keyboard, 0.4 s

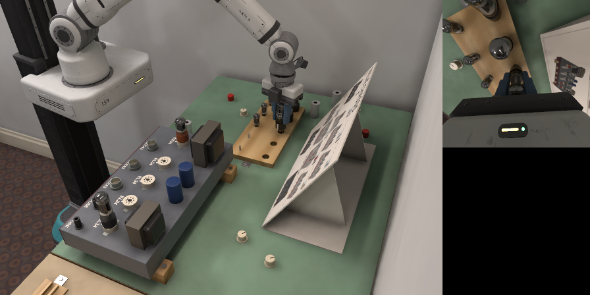R 138 726 1037, 0 100 0, 75 0 -66, 27. Base. Camera 795, -3 62 78, 100 6 0

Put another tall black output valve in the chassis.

> a33 r75 s28 e8 x27
